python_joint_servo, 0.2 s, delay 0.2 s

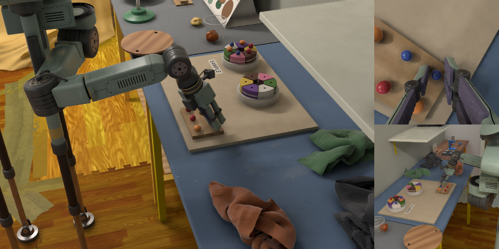R joints 113 92 -78 109 -79 75 -39, 575 -383 49, 43 5 -90, 54 -81 21, 23. Torso joints 561. Base. Camera 229 -1541 911, 18 79 -59, 97 -24 -3
arm.servo_j([1.970, 1.609, -1.361, 1.908, -1.386, 1.311, -0.680])
arm.gripper.move(0.023)
torso.move(0.561)
base.move(0.000, 0.000, 0.000)

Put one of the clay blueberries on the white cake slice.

arm.servo_j([1.974, 1.607, -1.360, 1.914, -1.390, 1.305, -0.680])
arm.gripper.move(0.000)
